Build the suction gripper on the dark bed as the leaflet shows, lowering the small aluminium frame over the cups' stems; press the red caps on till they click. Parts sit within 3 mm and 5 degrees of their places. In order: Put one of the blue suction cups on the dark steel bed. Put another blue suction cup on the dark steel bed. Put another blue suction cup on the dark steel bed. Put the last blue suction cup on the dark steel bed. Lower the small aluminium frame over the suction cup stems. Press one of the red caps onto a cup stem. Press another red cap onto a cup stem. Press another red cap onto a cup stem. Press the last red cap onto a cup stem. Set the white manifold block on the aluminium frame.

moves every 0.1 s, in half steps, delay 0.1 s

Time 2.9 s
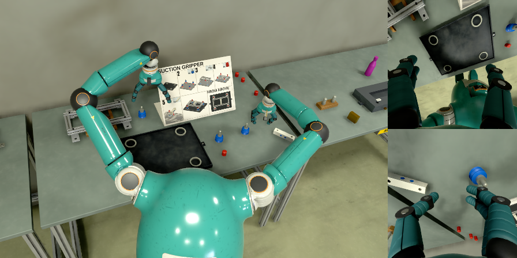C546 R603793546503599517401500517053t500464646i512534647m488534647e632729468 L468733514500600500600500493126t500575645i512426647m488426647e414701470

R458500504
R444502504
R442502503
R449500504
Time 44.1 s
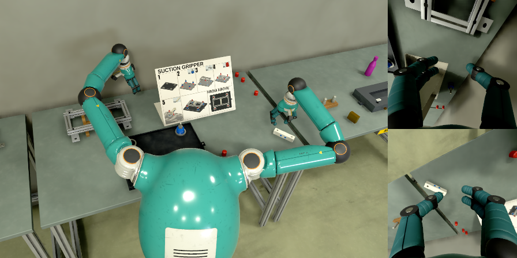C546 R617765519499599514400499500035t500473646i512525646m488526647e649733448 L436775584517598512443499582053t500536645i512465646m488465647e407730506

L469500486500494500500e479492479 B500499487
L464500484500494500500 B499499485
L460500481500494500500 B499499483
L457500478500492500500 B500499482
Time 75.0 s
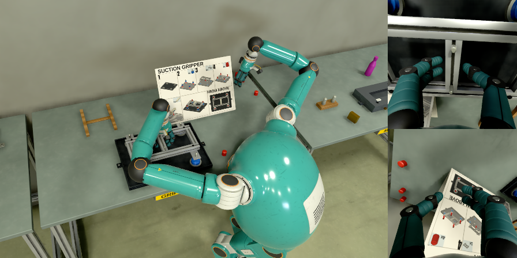C546 R577765592488599508443500418035t500473646i512525646m488526647e653733578 L479794505501600500407501464038t500528645i512473647m488473647e465749432

R510504511 L499486498
R524508524 L499468494500498500500
R544514543501502502500 L495446476502494499500
R561522560501504502500 L489432457503490501500
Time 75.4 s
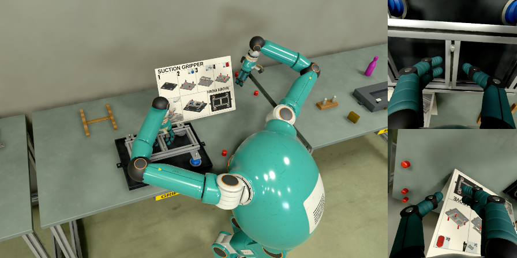C546 R582767597488599508442499418035t500473646i512525646m488526647e657735575 L479788502501600501407502462038t500528645i512473647m488473647e465746430

R572526570503506501500e542520472 L481434430503486503500
R575530577503504501500e538522473 L477446412503482501500e499466408
R575536576503504503500e534518473 L475460399503480501500
R574544574e528514476 L474468395502480504500
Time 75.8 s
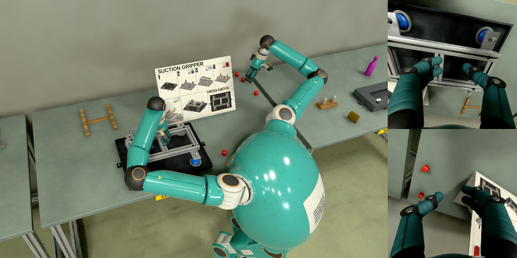C546 R599774614487599509440499420035t500473646i512525646m488526647e666739569 L474775484499600504413501451038t500528645i512473647m488473647e465739411

R567558568503504501500e520512482 L472478392502478504500
R556568560503504501500e516510486 L473480394503478503500
R541570541e511508490 L472484392503478501500
R523564522502502499500 L472484392501478502500
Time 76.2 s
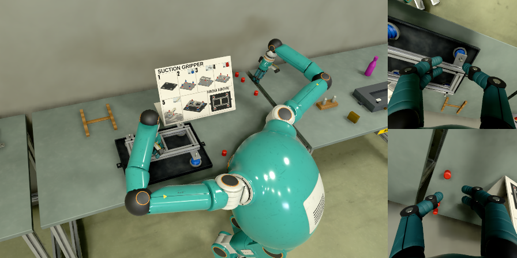C546 R612788626486599510438500422035t500473646i512525646m488526647e670741566 L468771460496600507422501437038t500528645i512473647m488473647e472736385

R510546511 L473486394502478504500
R502528504 L473484394502478504500
R500514500 L473484394502480504500
L474484400502480504500
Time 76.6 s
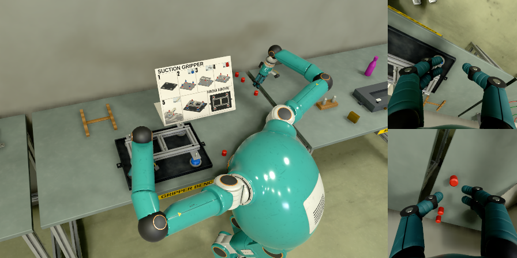C546 R613795628487599511437500422035t500473646i512525646m488526647e670742565 L462767436492599508434501425038t500528645i512473647m488473647e487731363

L478486415500482504500
L482490433500486504500
L487494453501490502500
L492496473
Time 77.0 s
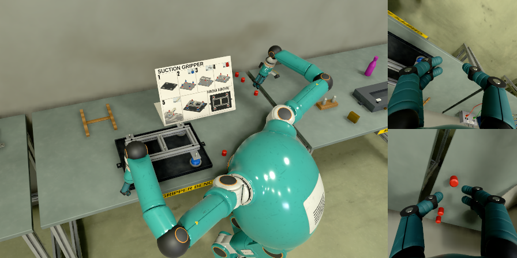C546 R613795628487599511437500422035t500473646i512525646m488526647e670742565 L458765421489599508442500418038t500528645i512473647m488473647e500728354

L497498488500498500500
hold
L500500500
hold
R500502500
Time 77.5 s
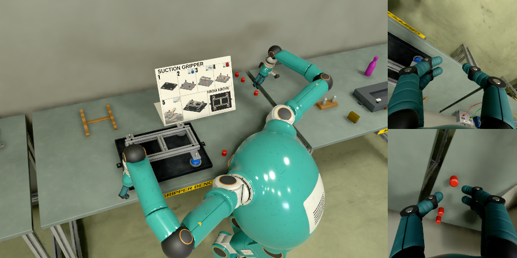C546 R613795628487599511437500422035t500473646i512525646m488526647e670742565 L458765419489599508443500418038t500528645i512473647m488473647e501728353

R499516498
R497532499499502503500t500505500i500496500m500496500
R497548499m500495500
R499556498t500505500i500496500m500495500e499506503
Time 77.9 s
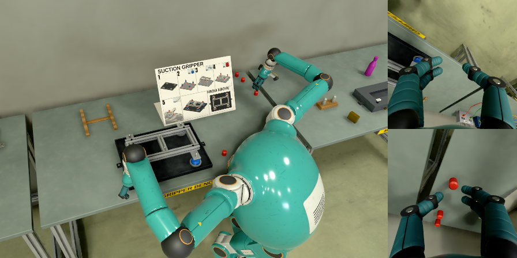C546 R612802628486598511437499423030t500476646i512523646m488523647e670742565 L458765419489599508443500418038t500528645i512473647m488473647e501728353

R500546500t500506500i500496500m500495500e499508503
R498530501t500505500i500496500m500495500
R499516498t500505500i500496500m500495500
Rt500505500i500496500m500495500
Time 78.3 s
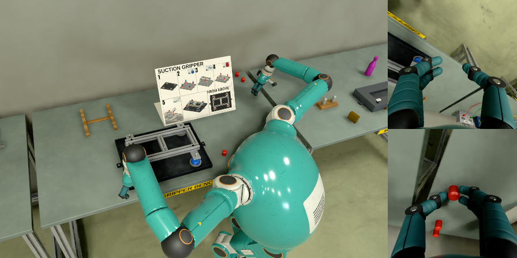C546 R612809627486598511437499422019t500482646i512519646m488518647e670743566 L458765419489599508443500418038t500528645i512473647m488473647e501728353

Rt500505500i500496500m500495500
Rt500501500i500496501m500499500
Rt500506497i500496499m500495498
Rt500519491i500487495m500485494
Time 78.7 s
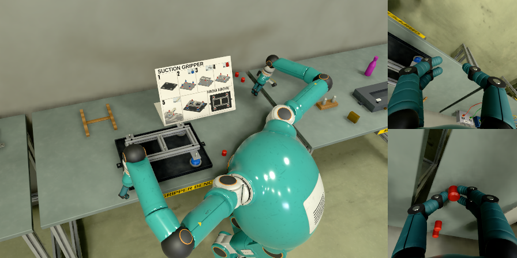C546 R612809627486598511437499423015t500484646i512516647m488516647e670743566 L458765419489599508443500418038t500528645i512473647m488473647e501728353

Rt500530483i500479489m500477489
Rt500531481i500476488m500475488
Rt500530482i500475488
hold
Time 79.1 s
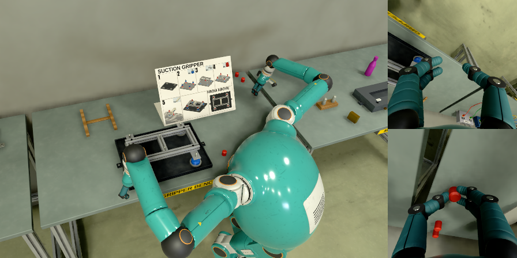C546 R612809627486598511437499423010t500488644i512516646m488514646e670743566 L458765419489599508443500418038t500528645i512473647m488473647e501728353

R500496500i500475488
R500484500
R499466498
R494436492
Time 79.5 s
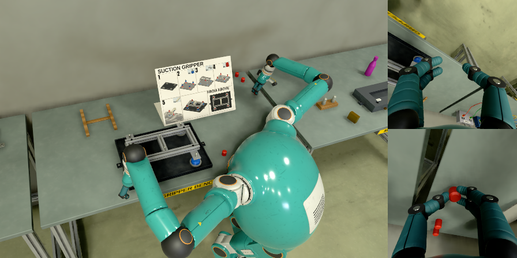C546 R612805627486598511437499423010t500488644i512516646m488514646e670742565 L458765419489599508443500418038t500528645i512473647m488473647e501728353

R487410482500502500500e503498497
R477402464499504498500e502500499
R466408445499506498500e498496501
R451428428500508500500e494496505
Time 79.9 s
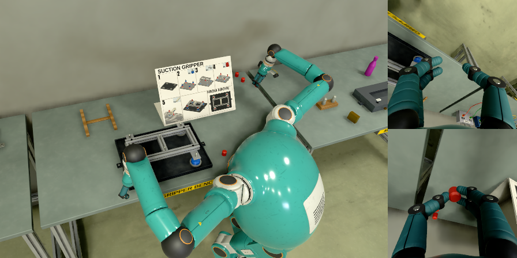C546 R607785620486598512434500424010t500488644i512516646m488514646e671742565 L458765419489599508443500418038t500528645i512473647m488473647e501727353

R443450414499510498500
R437470408499510498500
R434488405498510501500
R432496401498510501500e475490523
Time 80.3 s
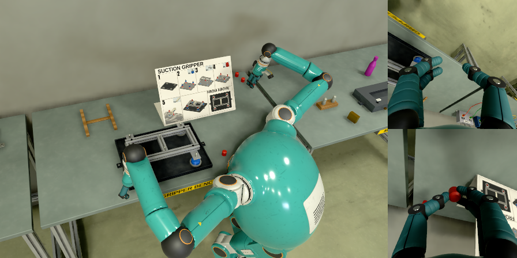C546 R593777600488598513429500430010t500488644i512516646m488514646e669740567 L458765419489599508443500418038t500528645i512473647m488473647e501728353

R431498399498510501500e464490532
R431500399498510501500t500528484i500474487
R432500401497512499500
R432500401497512499500
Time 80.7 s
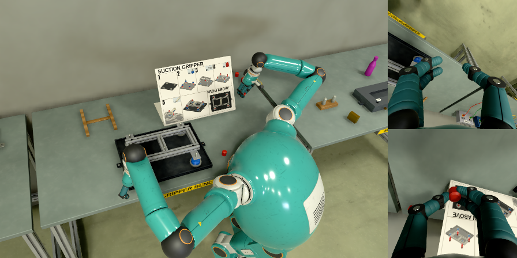C546 R579777578489598514423501436010t500488644i512515646m488514646e658735575 L458765419489599508443500418038t500528645i512473647m488473647e501728353

R432500401498510501500
R432500401498510501500
R431500399496512502500
R432500401498512501500e365452523
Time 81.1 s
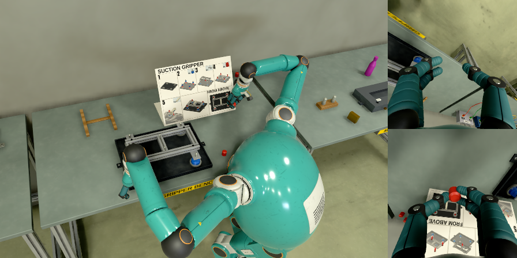C546 R564777556490598515418500443010t500488644i512515646m488514646e634727584 L458765419489599508443500418038t500528645i512473647m488473647e501728353

R432500401498512501500e358448506
R432498401498512501500e356450489
R433500403498510501500e356458474
R432500401498510501500e360462459
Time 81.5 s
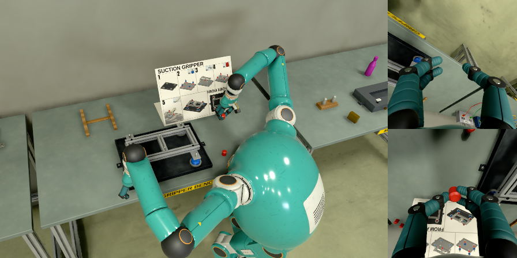C546 R549777534491598515413500450010t500488644i512515646m488514646e601716582 L458765419489599508443500418038t500528645i512473647m488473647e501728353

R432500401498512501500e368464444
R432500401498512501500e379470433
R432500401499510503500e388478424
R433506403499510503500e399486419
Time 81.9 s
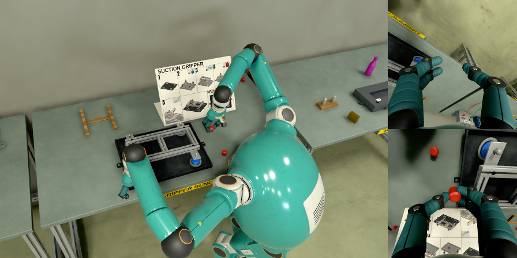C546 R534777512493598516409500458010t500488644i512515646m488514646e573709568 L458765419489599508443500418038t500528645i512473647m488473647e501727353

R436510409501510502500e410492416
R446518421500508500500e429500427
R459524440498506501500
R474522463
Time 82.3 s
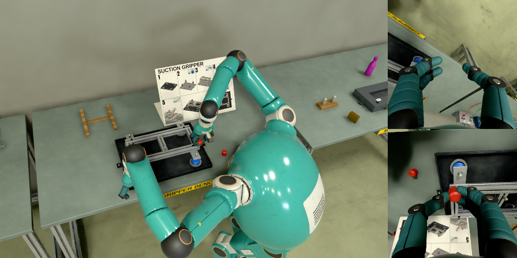C546 R521781494494598517407500464010t500488644i512515646m488514646e556709551 L458765419489599508443500418038t500528645i512473647m488473647e501728353

R488520484
R496512495
R500504500
hold
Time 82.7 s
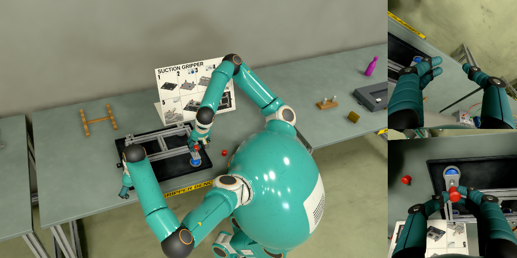C546 R520784492493598516407500464010t500488644i512515646m488514646e554710549 L458765419489599508443500418038t500528645i512473647m488473647e501728353

hold
Ri500473486
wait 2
R501508502494502501500
R504516505487502501500
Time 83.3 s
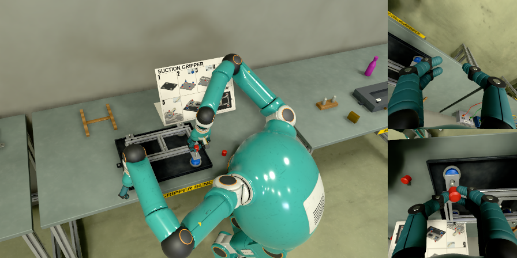C546 R520784492493599514407499464010t500488644i512515646m488514646e554711550 L458765419489599508443500418038t500528645i512473647m488473647e501728353

R505522506485500500500
R503522505487500500500
R500522504492500502500
R501522502
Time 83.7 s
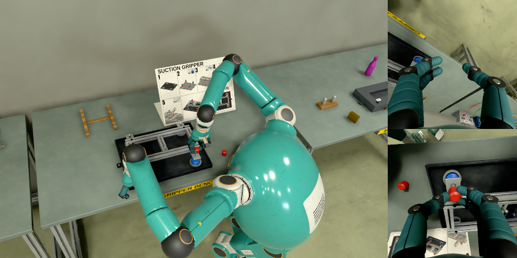C546 R521789493493600505406495465010t500488644i512515646m488514646e555715556 L458765419489599508443500418038t500528645i512473647m488473647e501728353

R500520500
R500522500t500527485
R500522500
R500522500
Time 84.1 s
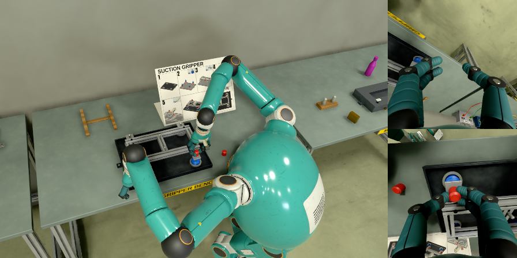C546 R521794493492600505407495465010t500488644i512515646m488514646e554718557 L458765419489599508443500418038t500528645i512473647m488473647e501728353

R500520500
R498520501e494506496
R499526503e495506498
R499528503t500530482i500477489
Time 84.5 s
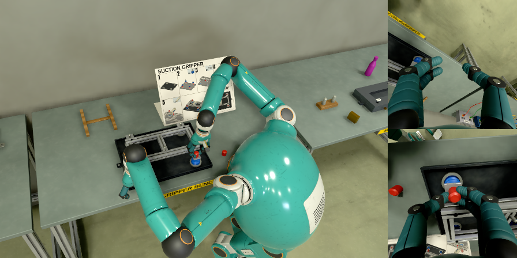C546 R521795493491600505407494465009t500487644i512514645m488513645e554718556 L458764419489599508443500418038t500528645i512473647m488473647e501728353

hold
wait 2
R501518502
R501510502
R501504502
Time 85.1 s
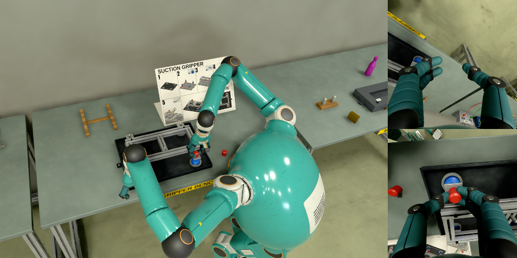C546 R521796493491600505407494465009t500488644i512515645m488513645e554718557 L458765419489599508443500418038t500528645i512473647m488473647e501728353

R501498502
R501494502
R500492500
hold
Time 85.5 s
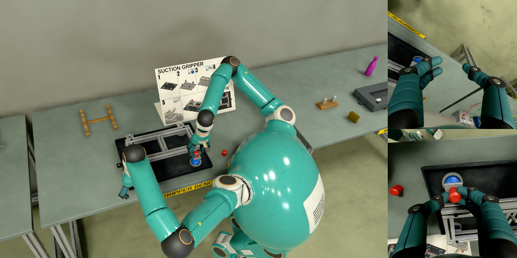C546 R521795493492600505407494465010t500488644i512515645m488513646e554718557 L458765419489599508443500418038t500528645i512473647m488473647e501728353

hold
hold
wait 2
R500504500t500516493i500488496m500487495
R500508500t500499500i500499500m500499500
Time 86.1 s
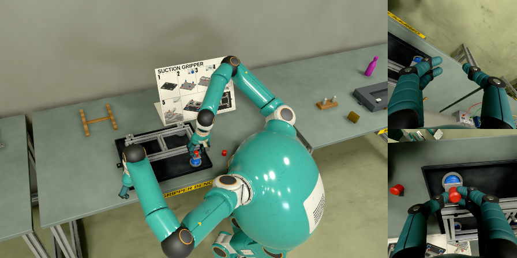C546 R521795493492600505407494465010t500488644i512515645m488513646e554718556 L458765419489599508443500418038t500528645i512473647m488473647e501728353

R500506500t500499500i500501500m500501500
Rt500498500i500503500m500503500
Rt500498499i500504500m500504500
Rt500493500i500507500m500508500
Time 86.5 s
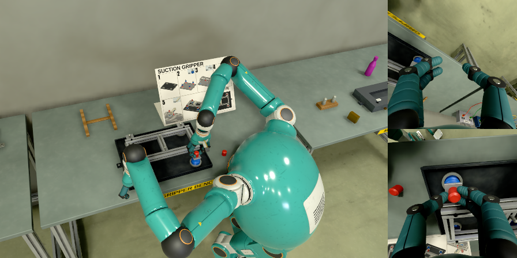C546 R521795493492600505407494465015t500484645i512518645m488516646e554718556 L458765419489599508443500418038t500528645i512473647m488473647e501728353

Rt500491500i500508501m500509500
Rt500492501i500505501m500506500
Rt500496501i500501501
R500488500
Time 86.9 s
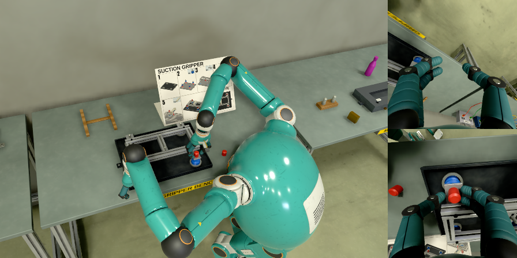C546 R521796493492600505407494465031t500476645i512525646m488524646e554718556 L458765419489599508443500418038t500528645i512473647m488473647e501728353

R501470502
R507442510
R517420523t500498500i500502500m500502500e544462519
R536428549e566468542
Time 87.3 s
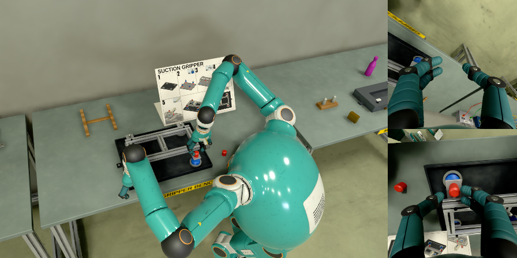C546 R522786494492600505407494465031t500475646i512523647m488524646e559713559 L458765419489599508443500418038t500528645i512473647m488473647e501728353

R553454577e583486565
R563478592e596502575
R567494597e605514575
R568502599e612524567
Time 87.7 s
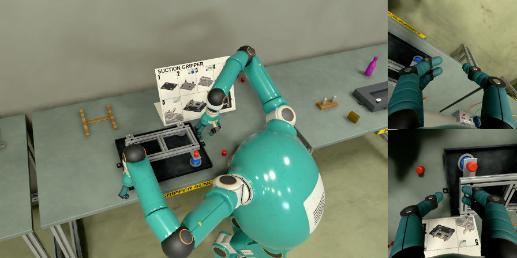C546 R534777512492600505407494465035t500473646i512525647m488526646e580712574 L458765419489599508443500418038t500528645i512473647m488473647e501727353

R567500597e622528558
R567500597e627532547
R567500597e632534534
R567502597e636536518
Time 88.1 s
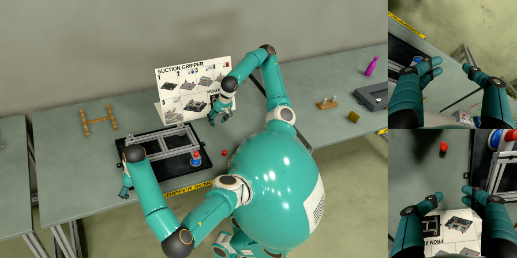C546 R549777533492600505407494465035t500473646i512526647m488526646e609719585 L458764419489599508443500418038t500528645i512473647m488473647e501727353

R567502597
R567500597
R567500597
R565500598
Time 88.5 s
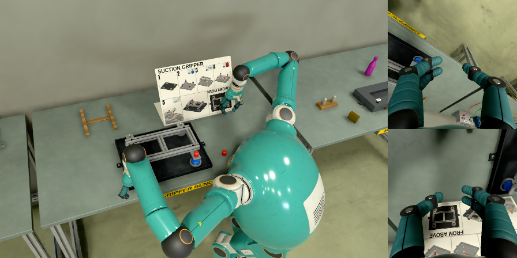C546 R564778555492600505407494465035t500473646i512526647m488526646e639728583 L458765419489599508443500418038t500528645i512473647m488473647e501727353

R565500598
R567500597
R567500597e568528462
R563500599500498500500e554528469
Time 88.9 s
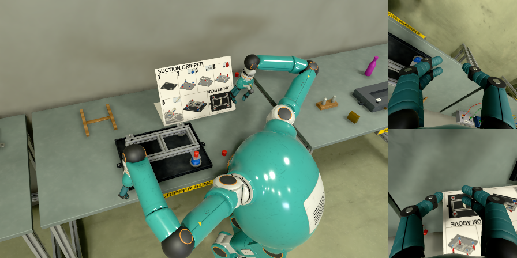C546 R579778577492600505406494465035t500473646i512526647m488526646e658735574 L458765419489599508443500418038t500528645i512473647m488473647e501728353

R560500600500496500500
R555500605504494498500
R550500607505490497500
R540498609506484499500
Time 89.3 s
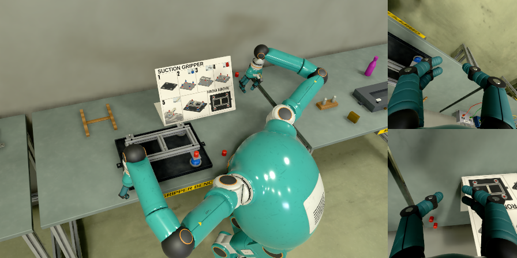C546 R592778599492600505408495462035t500473646i512526647m488526646e665737570 L458765419489599508443500418038t500528645i512473647m488473647e501727353

R531500614506478499500e483498515
R521500616506474499500e470496525
R512498620509470500500e459490530
R505498621512468501500
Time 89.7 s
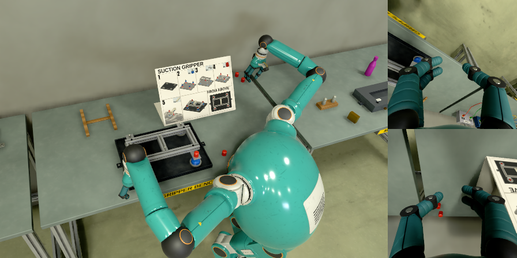C546 R599777625491599506416496446035t500473646i512526647m488526646e659736574 L458765419489599508443500418038t500528645i512473647m488473647e501727353

R502502618512466501500
R498520611510468502500
R498544600510472502500
R497562570507480501500
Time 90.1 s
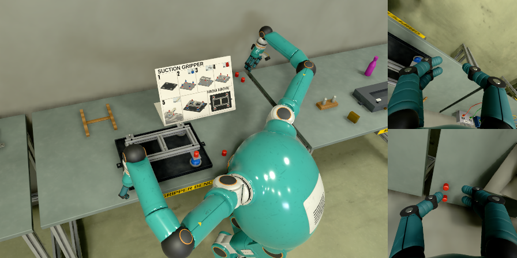C546 R601781649488599509431498428035t500473646i512526647m488526646e646733582 L458765419489599508443500418038t500528645i512473647m488473647e501728353

R496568535505488502500
R495556513
R495536503
R496518500
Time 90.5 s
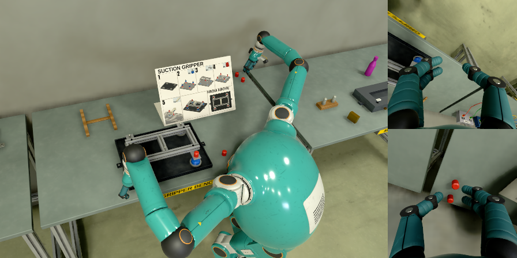C546 R601794657486598511437500423035t500473646i512526647m488526646e643735584 L458765419489599508443500418038t500528645i512473647m488473647e501728353

hold
hold
hold
hold
R486504504
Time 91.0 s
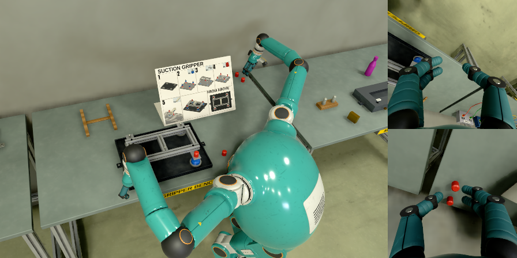C546 R601795657486598511437500422035t500473646i512526647m488526646e643735584 L458765419489599508443500418038t500528645i512473647m488473647e501728353

R477510508
R477526508
R483542506t500504500i500496500m500496500
R493550503t500505500i500495500
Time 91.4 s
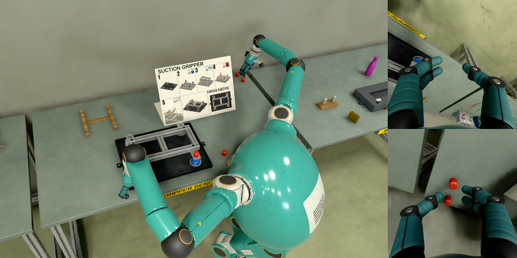C546 R596801658486598511437500422034t500474646i512525647m488525646e639736586 L458765419489599508443500418038t500528645i512473647m488473647e501728353

R498550501t500505500i500495500m500496500
R500538500t500505500i500495500m500496500
R500524500t500505500i500495500m500496500
R500512500t500505500i500495500m500496500
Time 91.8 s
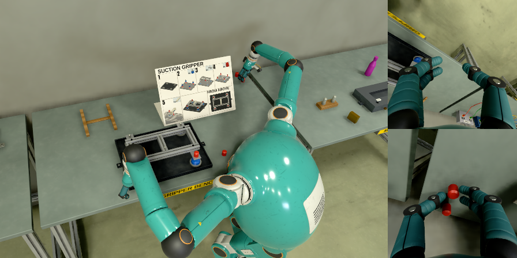C546 R596809658486598511437500422022t500480645i512519647m488520646e638737586 L458765419489599508443500418038t500528645i512473647m488473647e501728353

Rt500505500i500495500m500496500
Rt500505500i500495500m500496500
Rt500501500i500499500m500496500
Rm500496500
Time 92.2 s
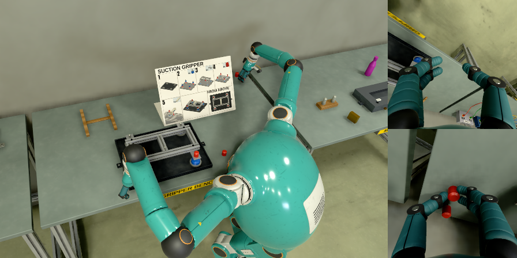C546 R596810658486598511437500422016t500484646i512516647m488517647e638737586 L458765419489599508443500418038t500528645i512473647m488473647e501728353

Rt500513495i500490496m500492497
Rt500525488i500481492m500484493
Rt500525488i500481492m500484493
Ri500480492m500483493
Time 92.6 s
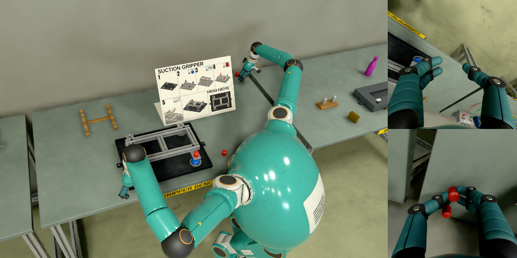C546 R596810658486598511437500422011t500487645i512515647m488515646e638737586 L458765419489599508443500418038t500528645i512473647m488473647e501728353

hold
R500498500
R500484500
R501464497
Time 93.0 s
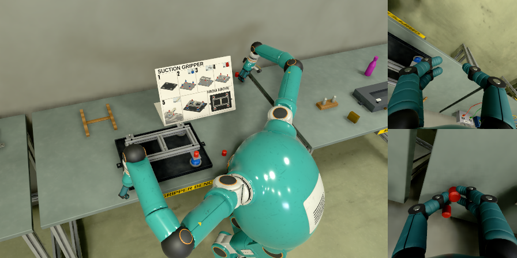C546 R596808658486598511437500422011t500487645i512515647m488515646e638737586 L458765419489599508443500418038t500528645i512473647m488473647e501728353

R499436489499500498500
R499412478
R496402458t500523488i500479491m500483493
R495408436t500526486i500476489m500480491
